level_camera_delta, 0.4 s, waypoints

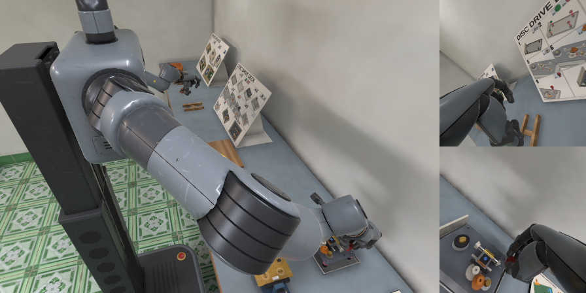R 362 630 397, 0 100 0, 93 0 36, 8, tips 17 34 123, 25 59 124, 6 58 124, -14 43 56. L -147 564 1274, 11 94 33, -53 33 -78, 20, tips 17 -21 108, 26 -71 109, 6 -44 74, -13 -40 66. Base. Camera 714, 0 60 80, 100 0 0

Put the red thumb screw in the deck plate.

R499499501500500500492t501515495i499494498m500492496r500500500 L500500500499501500501t500500500m500499499r500500500 B500500500
